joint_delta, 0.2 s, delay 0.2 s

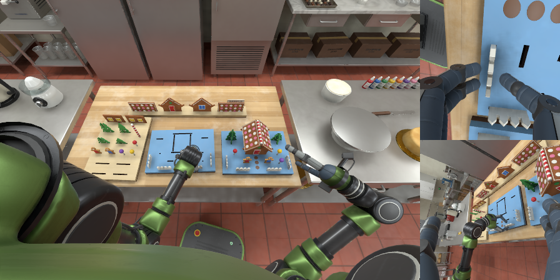R joints 38 -12 128 112 -101 92, 417 -192 1268, 57 74 -36, 22 -56 -80, 126, tips 0 -75 146, 12 74 147, -12 74 147. L joints -9 -12 103 -18 -58 -149, 434 193 911, -5 -1 -100, 95 29 -5, 24, tips 0 21 145, 12 -20 146, -12 -20 147. Torso joints 805. Base. Camera 98 17 1795, 50 13 -86, 26 -97 0

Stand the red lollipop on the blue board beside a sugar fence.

Rt500500500 L601515547472425540516t500508500i500492500m500492500
